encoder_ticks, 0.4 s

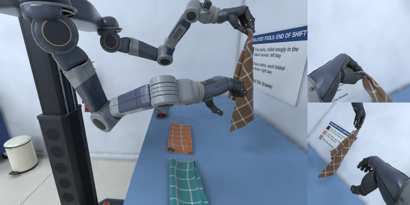R joints -41 24 67 104 48 -69 -63, 570 -151 1122, 61 35 -71, 61 36 71, 60, tips 15 10 124, 21 84 126, 4 84 125, -13 85 122, -27 87 110. L joints 18 77 -52 82 18 -67 48, 698 62 1343, 61 -13 -78, -79 0 -61, 0, tips 14 -40 125, 22 -51 126, 4 -48 125, -13 -47 121, -28 -48 109. Torso joints 717. Base. Camera 406 -657 1282, -12 95 -30, 99 12 -4
1587,2326,2806,3227,2589,1262,1332,60,15,10,124,21,84,126,4,84,125,-13,85,122,-27,87,110,2247,2930,1453,2986,2251,1287,2594,0,14,-40,125,22,-51,126,4,-48,125,-13,-47,121,-28,-48,109,717,0,0,2048

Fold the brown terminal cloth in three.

1583,2326,2806,3228,2586,1265,1334,59,15,9,124,21,85,125,4,84,125,-13,85,122,-27,86,110,2250,2929,1454,2988,2253,1288,2592,0,17,-60,117,19,-38,120,5,-43,122,-13,-47,121,-28,-48,109,717,0,7,2048
